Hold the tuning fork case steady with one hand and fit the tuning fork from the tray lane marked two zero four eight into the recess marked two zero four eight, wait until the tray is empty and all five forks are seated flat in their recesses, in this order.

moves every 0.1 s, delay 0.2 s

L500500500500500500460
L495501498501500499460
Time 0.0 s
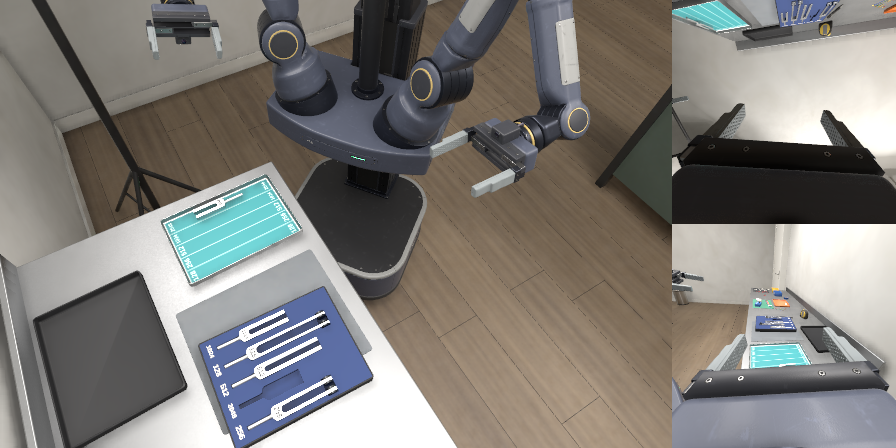C557 R425641444529507404407480471110e464583514 L547646374410507456542480411110e581585450

L487504493502499496460
L478507488504499493500
L471509483505499491460
L465511480506498490460
L460514477507497488460
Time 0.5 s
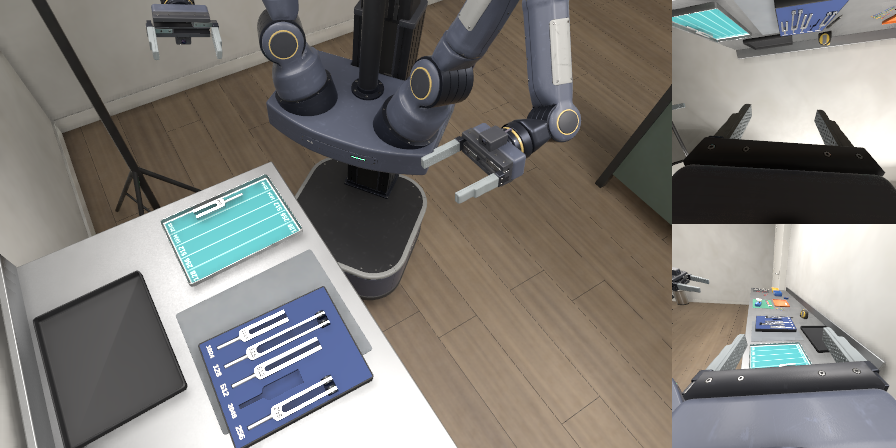C557 R425641444529507404407480471110e464583514 L538649369412517456541481411077e581585450

L457515477508497486460
L454516478509497485460
L455517481509497485469
L455517484509497485500
L458515487509497486500
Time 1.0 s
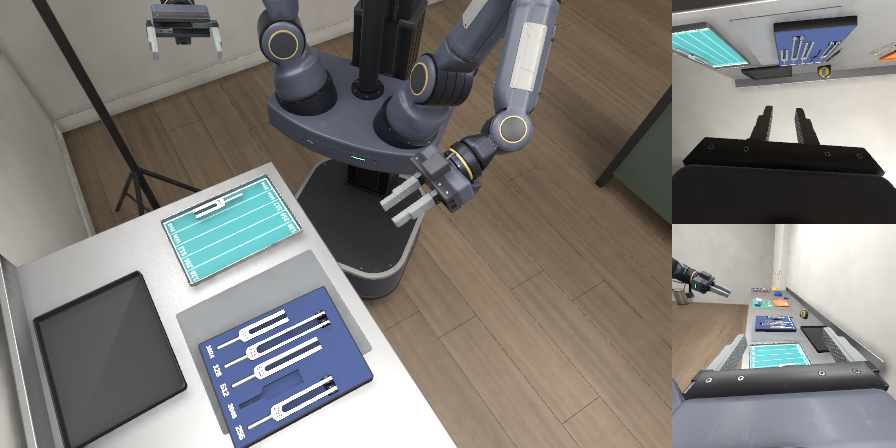C557 R425641444528507404407480471110e464583514 L513659355423548458540486410015e584587441

L461512491508497487500
L462512495507497487500
L463513499507498487500
L462513503508498487500
L463514508508497486500
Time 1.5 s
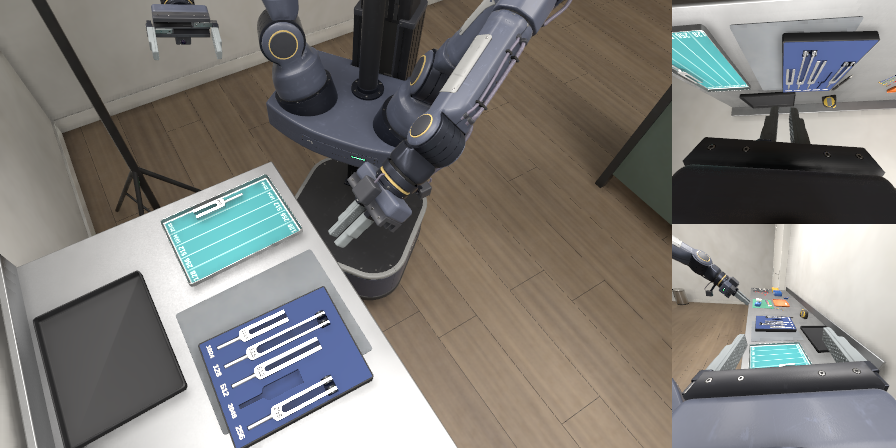C557 R425641444528507404407480471110e464583514 L493666351437569464541490409015e576590425

L461515514509496484500
L462515520509497484500
L463515525509497484500
L464515530509497485500e444505506
L466514534509497485500e441506515
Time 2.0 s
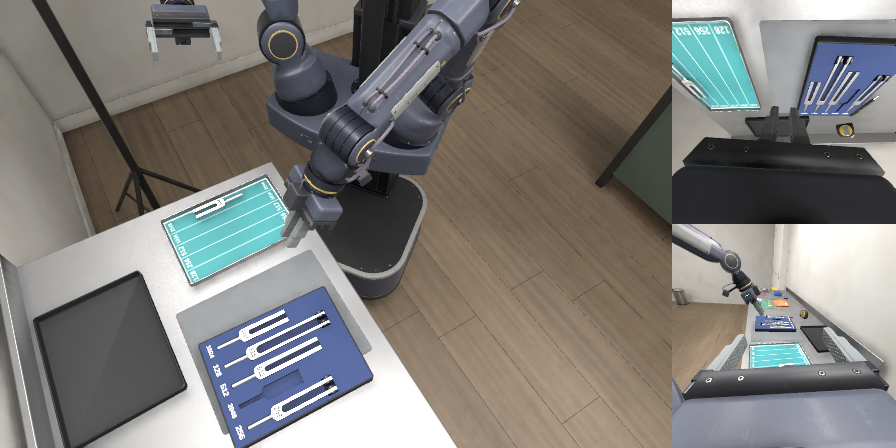C557 R425641444528507404407480471110e464583514 L472674358462589475543494410015e550590419

L466513540509498485500e440508521
L469512541509498486500e442512525
R501499501 L471512542508497486500e445516527
L472512543508498486500e448520528
L473511545508498487500e450524530
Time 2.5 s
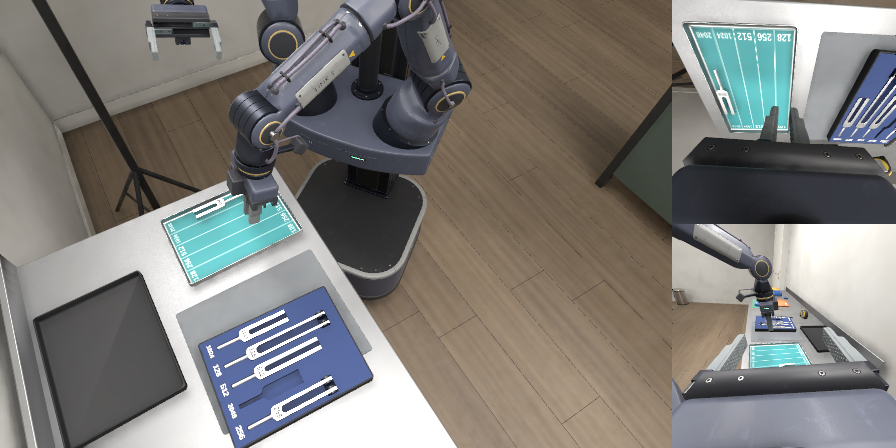C557 R425641444528507404407480471110e464583514 L454681378488599490547497412015e519596429

L475511545508498488500e456527528
L478512541507498489500e461529524
L483514533506498490500e464532522
L489516524506499491500e469532515
L496516513506499491500e477529504
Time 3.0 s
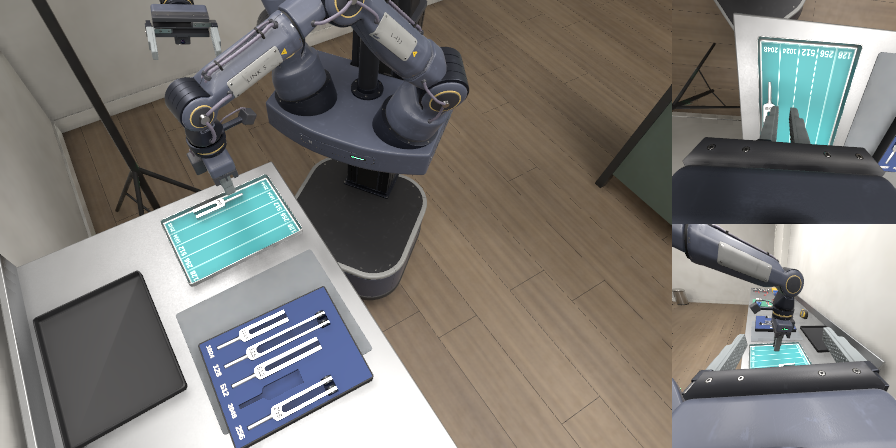C557 R425641444528507404407480471110e464583514 L440688400510599505550499413015e495611443

L501516505505499493500e483524498
L503515501504499494500e488520496
L502509501e493512497
L501503501501499499500
hold
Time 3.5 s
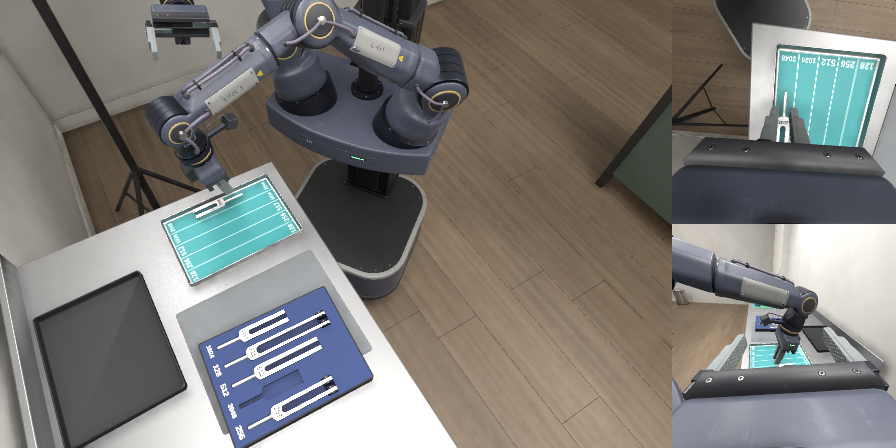C557 R425641444529507404407480471110e464583514 L439696403522597513551500414015e486622443

hold
hold
hold
L502499500
L503498500
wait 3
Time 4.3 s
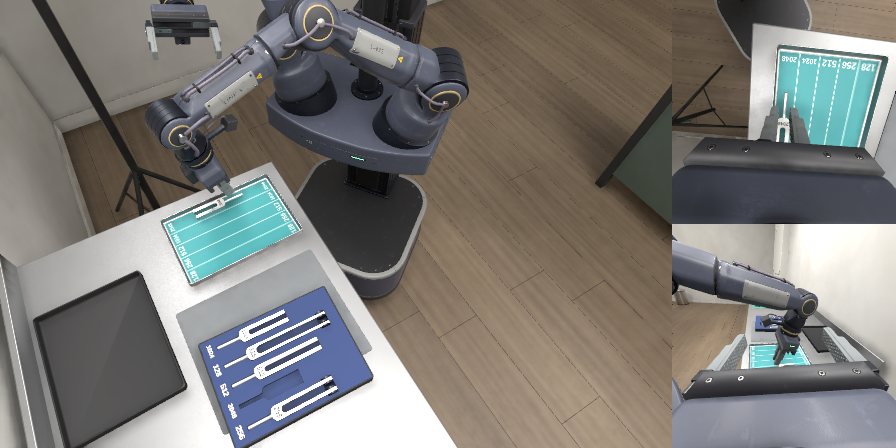C557 R425641444529507404407480471110e464583514 L439696403522597513552500414015e486622443

L501507500
L502515499500501500500
L502518499
L501516500
L501512501
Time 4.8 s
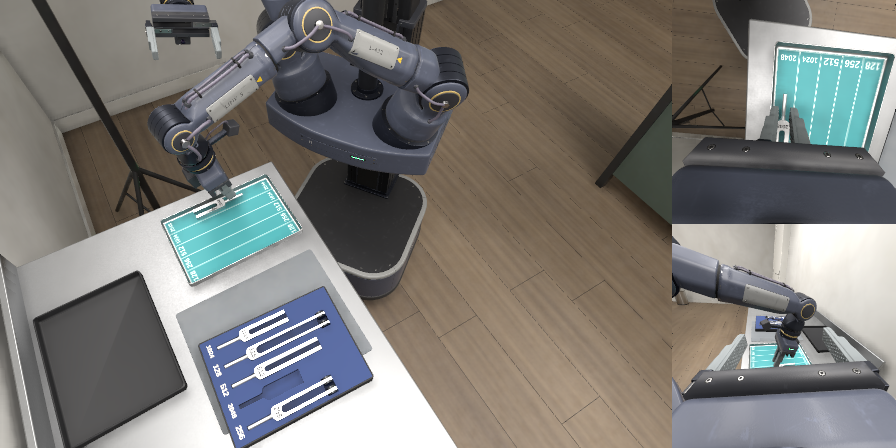C557 R425641444529507404407480471110e464583514 L440701403523597513551500414015e485624443

L502508500
L502504500
hold
hold
hold
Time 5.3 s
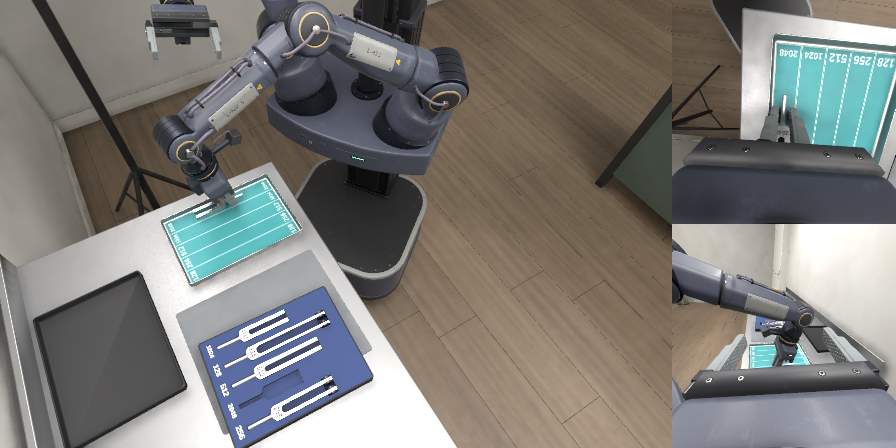C557 R425641444529507404407480471110e464583514 L440705403523597513551500414015e484626443

L501499500500500501485
hold
hold
hold
hold
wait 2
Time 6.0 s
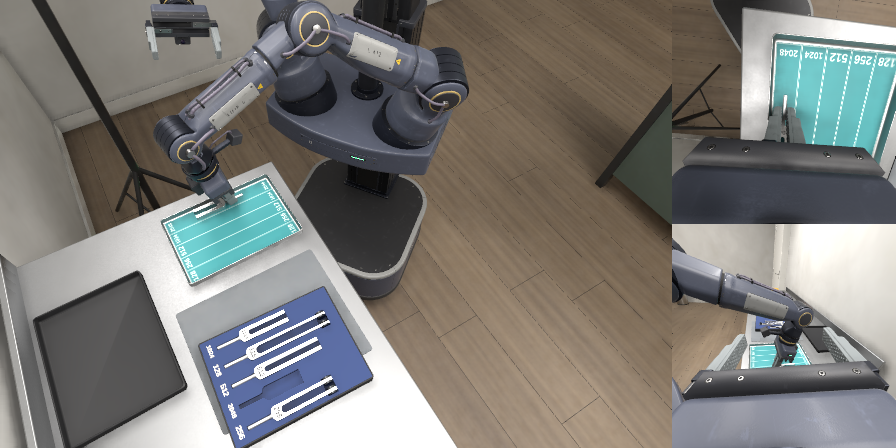C557 R425641444529507404407480471110e464583514 L440705403522597513551500414006e484625443

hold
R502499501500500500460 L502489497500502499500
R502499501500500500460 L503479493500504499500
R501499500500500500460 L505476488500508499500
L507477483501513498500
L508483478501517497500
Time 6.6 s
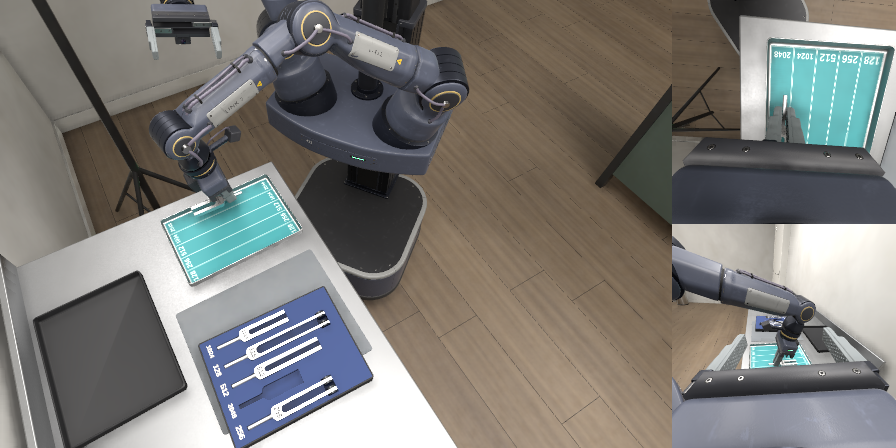C557 R425641444529507404407480471110e464583514 L441699400524596512545500411006e486624441

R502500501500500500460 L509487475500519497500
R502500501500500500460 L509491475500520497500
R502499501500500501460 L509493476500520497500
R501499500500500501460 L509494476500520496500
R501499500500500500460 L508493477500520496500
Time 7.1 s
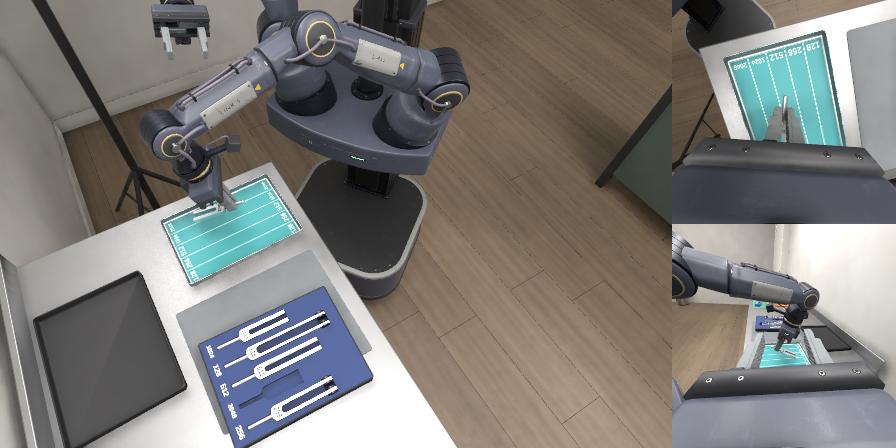C557 R425641444529507404407480471034e464583515 L446692386533594502508500400006e487625434

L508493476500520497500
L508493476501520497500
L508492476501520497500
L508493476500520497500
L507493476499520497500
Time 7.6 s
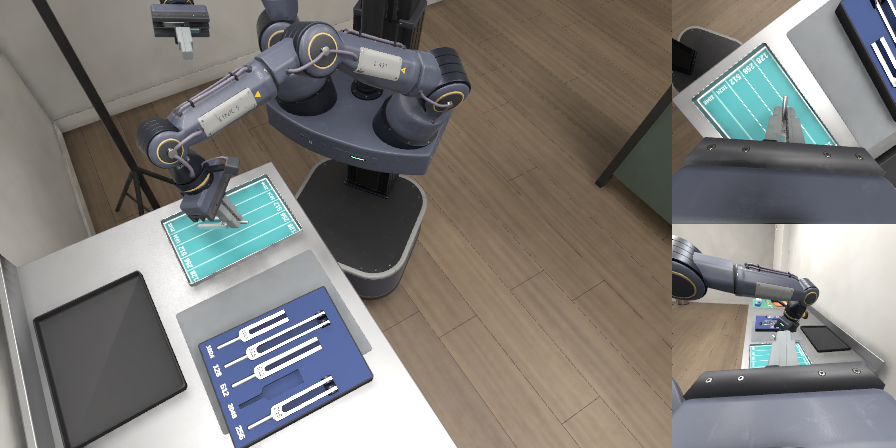C557 R425641444529507404407480471000e464583515 L450688372538592490470502405006e487627429

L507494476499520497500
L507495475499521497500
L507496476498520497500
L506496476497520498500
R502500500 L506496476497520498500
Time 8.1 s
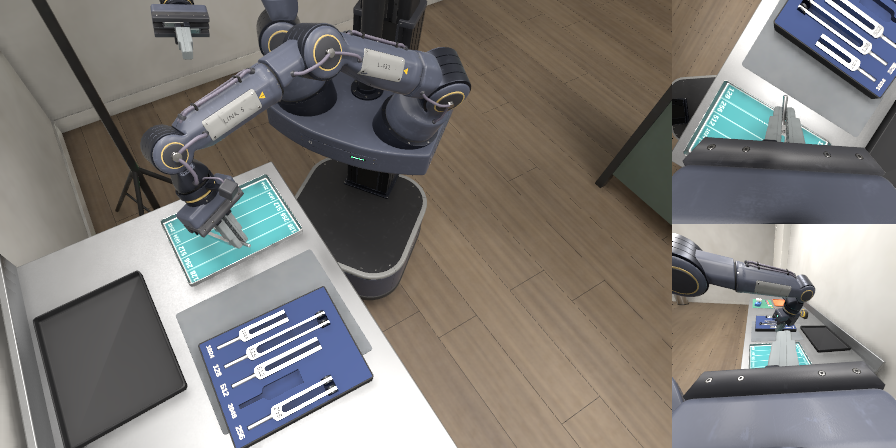C557 R425641444529507404407480471000e464583515 L453686360537590476440503420006e489625427

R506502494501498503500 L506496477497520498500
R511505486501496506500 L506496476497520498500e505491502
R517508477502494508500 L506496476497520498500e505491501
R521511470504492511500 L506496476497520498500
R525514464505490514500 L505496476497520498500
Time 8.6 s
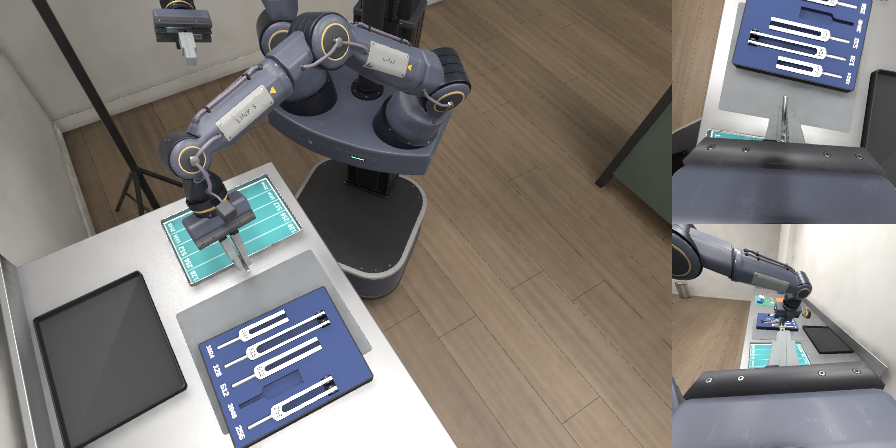C557 R429643438533511406410474465000e463583515 L456685347528587459414503448006e492620428

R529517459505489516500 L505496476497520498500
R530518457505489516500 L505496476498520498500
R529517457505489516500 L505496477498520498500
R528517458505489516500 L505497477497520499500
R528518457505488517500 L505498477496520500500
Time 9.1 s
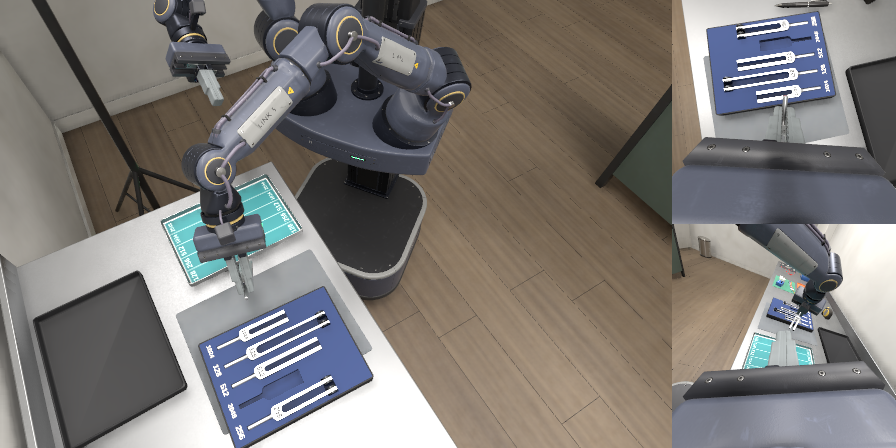C557 R444652416546530416429455446000e451585515 L459683334514584447402506484006e498615424

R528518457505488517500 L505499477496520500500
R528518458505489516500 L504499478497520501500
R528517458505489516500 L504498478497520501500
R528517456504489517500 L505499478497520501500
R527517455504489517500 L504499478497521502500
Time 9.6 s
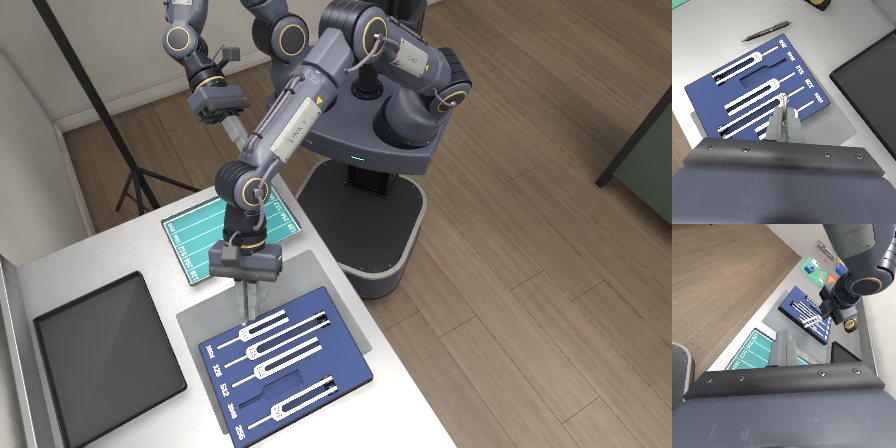C557 R459663394551551431459443428000e429589500 L461683321492580441402506521006e508610417

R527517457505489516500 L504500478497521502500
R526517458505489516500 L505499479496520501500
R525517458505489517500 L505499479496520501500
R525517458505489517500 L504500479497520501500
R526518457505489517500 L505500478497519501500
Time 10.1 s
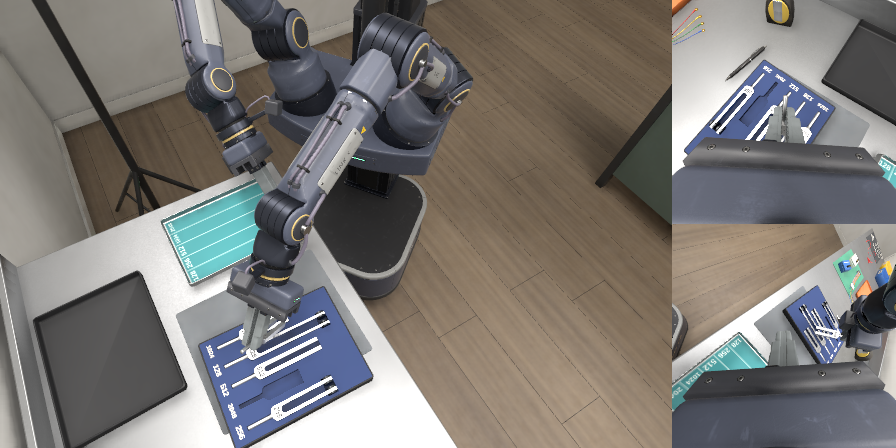C557 R474672370546571446494442419000e432594469 L463683309468576443417507556006e524610402

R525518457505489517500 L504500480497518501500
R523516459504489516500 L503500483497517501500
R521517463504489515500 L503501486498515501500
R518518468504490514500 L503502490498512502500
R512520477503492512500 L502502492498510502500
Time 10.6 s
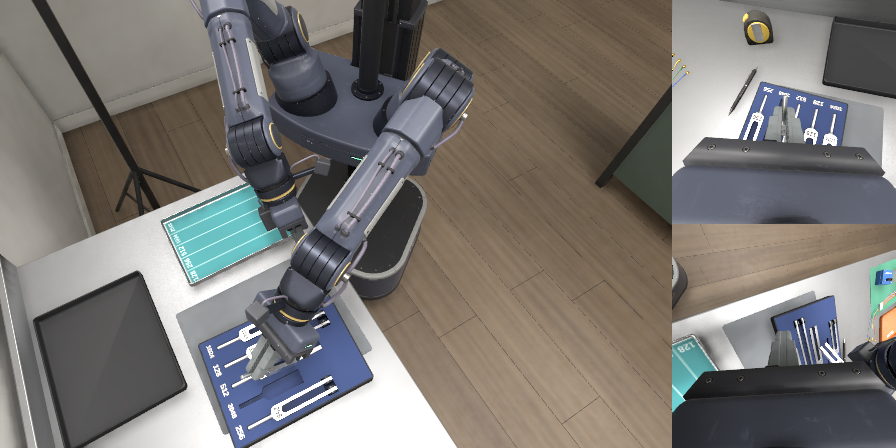C557 R488682348531587461529453417000e452603442 L465684299450573453440509579006e539620387

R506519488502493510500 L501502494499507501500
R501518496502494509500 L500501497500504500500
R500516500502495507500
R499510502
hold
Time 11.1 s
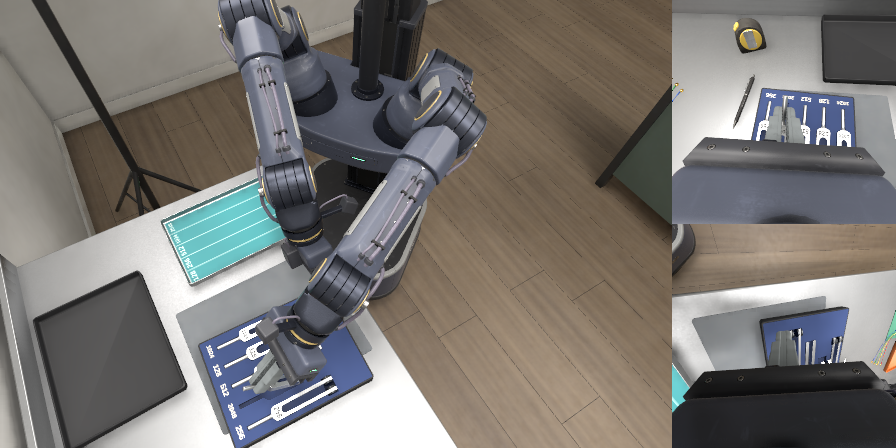C557 R492693341519593469547464420000e463613431 L466685295444572459449510585006e543626383

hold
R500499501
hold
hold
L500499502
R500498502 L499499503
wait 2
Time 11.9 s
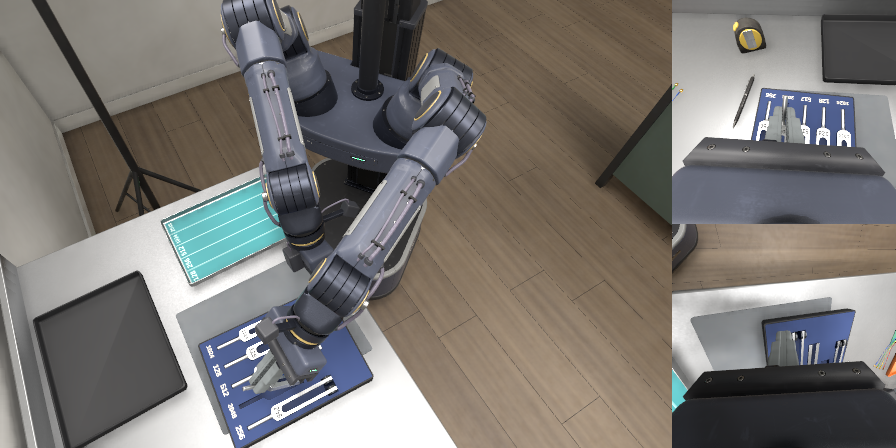C557 R492694341518593470548464420000e463613431 L466685295444572458449510585006e543626383

hold
R498507500
R496514499
R497516500
R499513501
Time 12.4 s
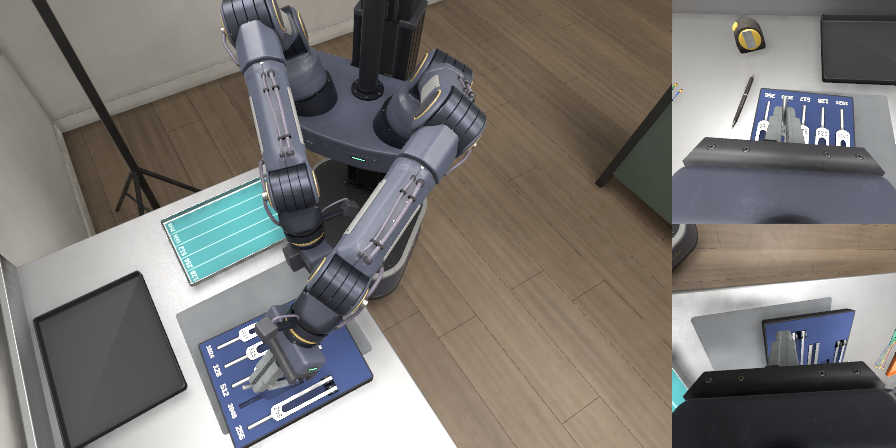C557 R492696341518593470548464420000e462615430 L466685296444572458449510585006e543626383

R499510501
R499507501
hold
hold
hold
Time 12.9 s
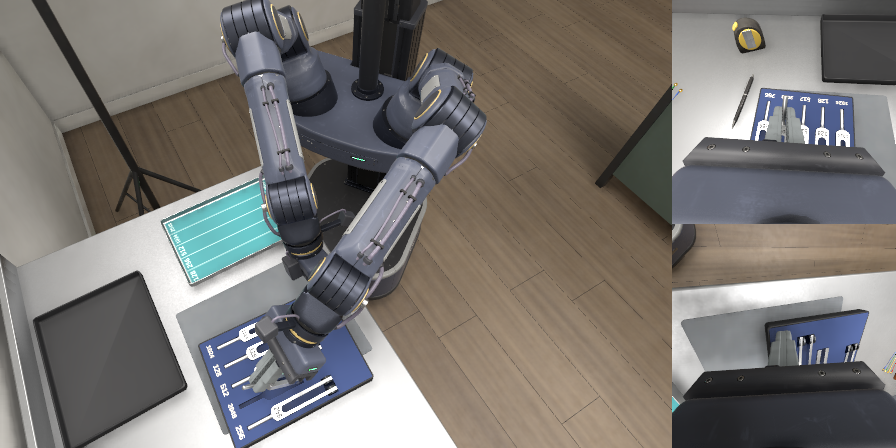C557 R491701340519593469548464420000e462616429 L466685296444572458449510585006e543626383

L504498501499500501500
L508497502499499503500
L507499503
L503501502
L500502501
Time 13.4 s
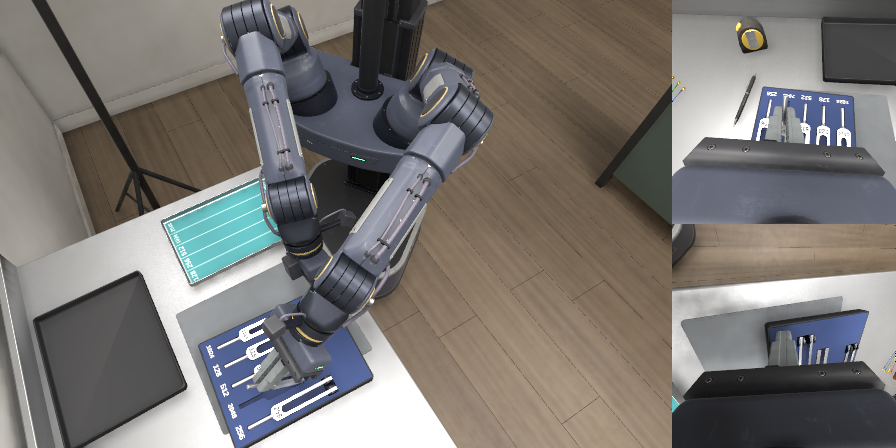C557 R491701340519593469548464420000e462616429 L468685296443570457448509585006e546624383

L499502501
L498501502
L498500502501501500500
L499501502503503501500
L500502500505505502500
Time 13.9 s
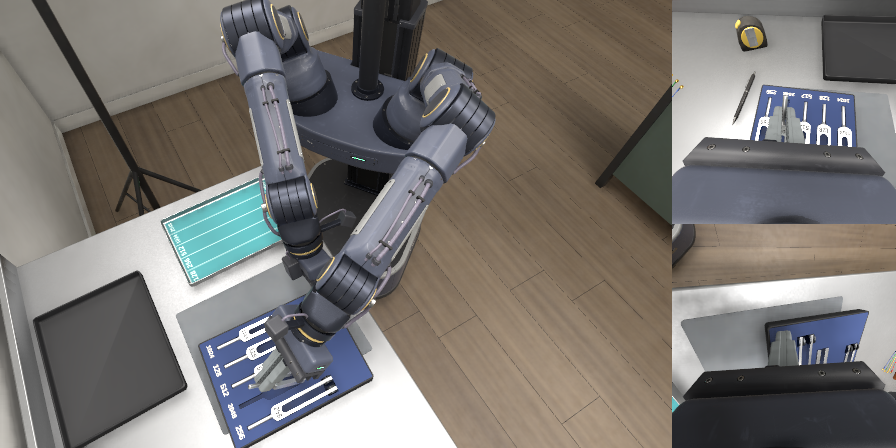C557 R491701340519593469548464420000e462616429 L468686296442570459449508586006e546625383

L498503500505505503500
L498503499504504503500
L497504499
L496505499501501500500
L495507500
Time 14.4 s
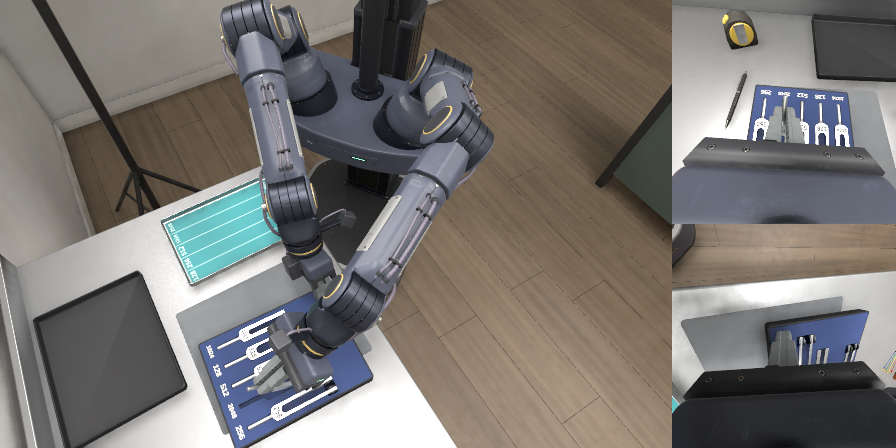C557 R491701340519593469548464420000e462616429 L467688295437570468454500589006e546632379

L496508500
L496509500
L496509500
L497509500
L497509500
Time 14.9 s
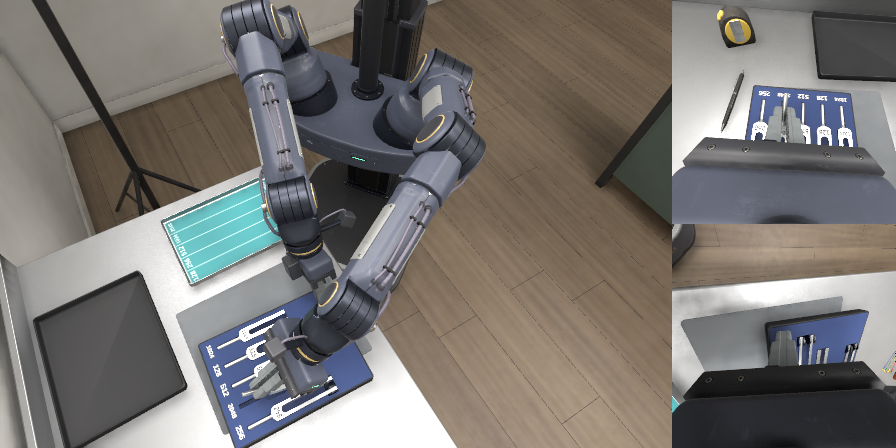C557 R491701340519593469548464420000e462616429 L465691295437571468455500589006e544636378

L497510500
L498510500
L498509500
L498509501
L498509501
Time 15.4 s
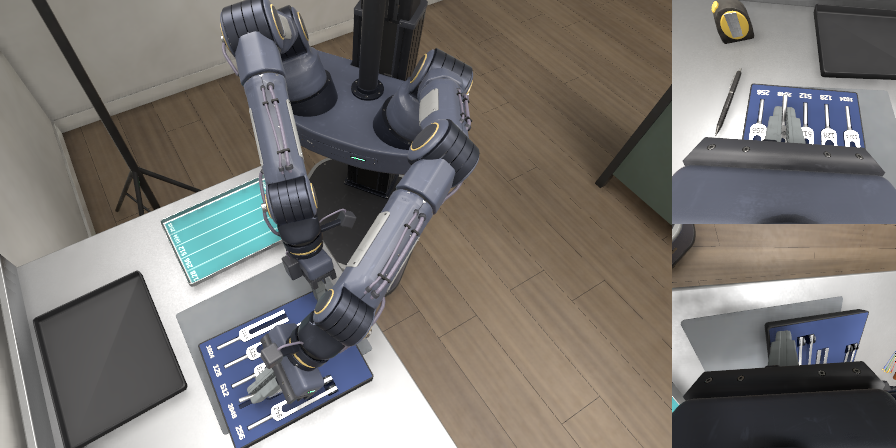C557 R491701340519593469548464420000e462616429 L463696294437571468455500589006e542639377

L499509501
L500506501
L500504501
hold
hold
